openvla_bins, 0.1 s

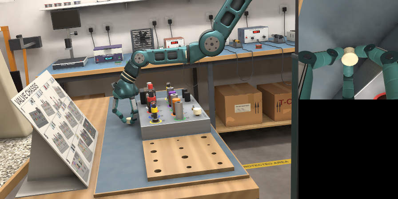R -79 76 1344, 10 96 27, 99 -12 6, 22, tips 0 -17 151, 18 10 152, -17 10 152. Base. Camera 452, -10 -96 -26

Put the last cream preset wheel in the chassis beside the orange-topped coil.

127 114 124 127 123 127 11 128 129 127 128 128 128 129 128 128 128 128 128
